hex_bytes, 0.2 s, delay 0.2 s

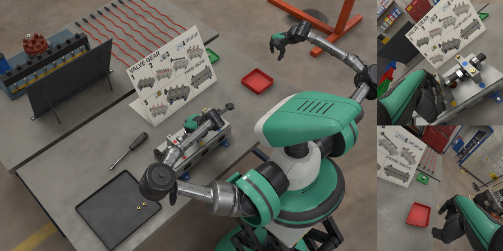R 362 1152 1266, 1 100 0, -43 1 90, 22, tips 15 21 124, 16 72 125, 6 44 74, -10 40 66, -21 39 60. L 15 1251 912, 2 100 -1, 67 -2 -74, 0, tips 17 -35 105, 19 -56 108, 7 -45 63, -11 -42 56, -22 -42 51. Base. Camera 1404, -1 80 61, 100 2 0

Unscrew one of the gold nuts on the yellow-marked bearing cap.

800800800800800800C478008008008008008008008008008008008008008008007FD8178088028032B3FFF800800800800800800800800800800800800800800800800800800
